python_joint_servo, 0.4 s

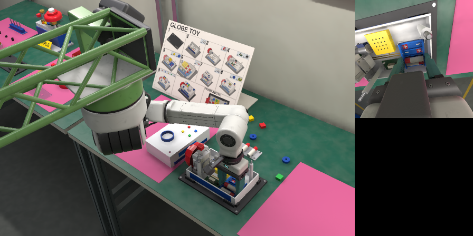R joints -62 59 102 121 -57 -97 -70, 644 -41 40, 0 1 -100, 16 -99 -1, 55. Torso joints 448. Base. Camera 25 -686 1068, 43 64 -64, 78 -62 -8
arm.servo_j([-1.083, 1.026, 1.784, 2.107, -0.999, -1.686, -1.215])
arm.gripper.move(0.055)
torso.move(0.448)
base.move(0.000, 0.000, 0.000)

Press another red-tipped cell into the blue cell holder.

arm.servo_j([-1.085, 1.033, 1.764, 2.125, -1.014, -1.698, -1.220])
arm.gripper.move(0.032)
